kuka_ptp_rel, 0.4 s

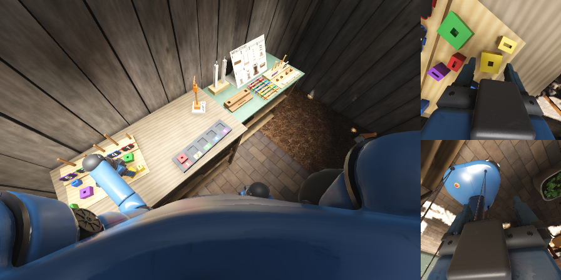R joints -9 -48 135 0 -86 9, 150 -204 856, 1 0 -100, 0 -100 0, 94. L joints 40 1 103 10 -102 -78, 387 423 865, 13 -11 -99, -65 -76 0, 66. Torso joints 741. Base. Camera 94 -9 1648, 47 -7 -88, -14 -99 0

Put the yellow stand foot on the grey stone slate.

L: PTP_REL {A1 0.00, A2 -0.22, A3 -2.60, A4 -0.09, A5 2.77, A6 -0.49}
